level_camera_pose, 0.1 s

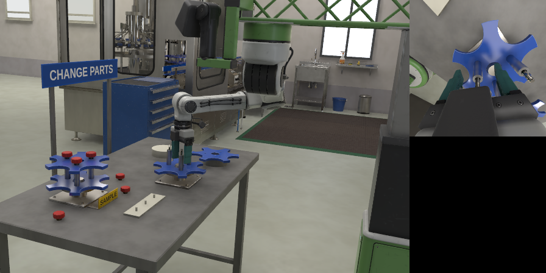R -69 488 1599, 0 100 -1, -63 1 77, 69. Base. Camera 604, 1 24 97, 100 -5 0
R483622650500600499437501577069 B500500500

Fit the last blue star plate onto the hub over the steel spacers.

R483622650500600500437500578072
